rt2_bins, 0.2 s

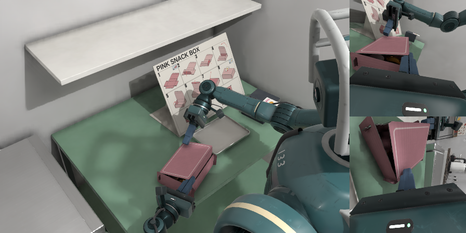R 538 -130 888, -20 79 -58, -14 56 81, 0. L 409 -14 882, 24 -97 0, -96 -24 10, 0. Base. Camera -37 512 1727, 54 -55 -64, -71 -70 0

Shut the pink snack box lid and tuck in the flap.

0 129 128 126 128 128 128 253 127 128 121 132 114 129 255 128 128 128
